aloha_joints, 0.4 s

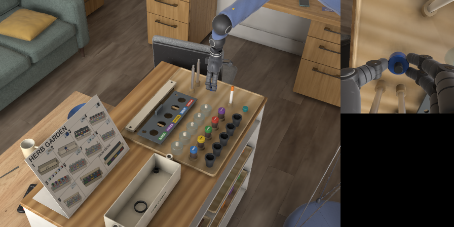R joints 107 28 -122 96 -65 12 62, 810 -161 73, 0 0 -100, -8 100 0, 32, tips 0 -28 176, 15 26 178, -15 27 178. Torso joints 665. Base. Camera 349 1435 1407, 29 -67 -68, -91 -40 0
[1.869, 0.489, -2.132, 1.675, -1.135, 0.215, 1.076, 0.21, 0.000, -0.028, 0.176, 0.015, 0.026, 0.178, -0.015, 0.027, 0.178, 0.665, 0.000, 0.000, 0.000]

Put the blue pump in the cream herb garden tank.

[1.880, 0.380, -2.073, 1.709, -1.161, 0.234, 1.190, 0.11, 0.000, -0.013, 0.171, 0.015, 0.016, 0.175, -0.015, 0.015, 0.174, 0.666, 0.000, 0.000, 0.000]
